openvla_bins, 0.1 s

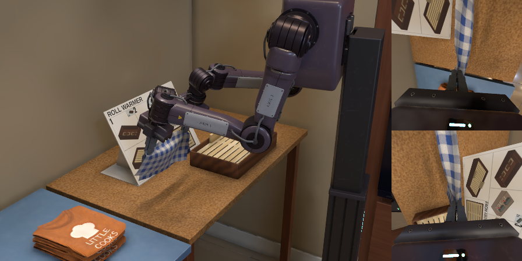R -38 -9 1943, -27 79 55, -79 -51 34, 2. L -155 62 1779, -27 79 55, 79 51 -34, 2. Base. Camera 1002, 0 -91 -41

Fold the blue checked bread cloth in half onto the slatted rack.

128 127 128 130 128 129 7 128 127 128 128 128 128 7 128 128 128
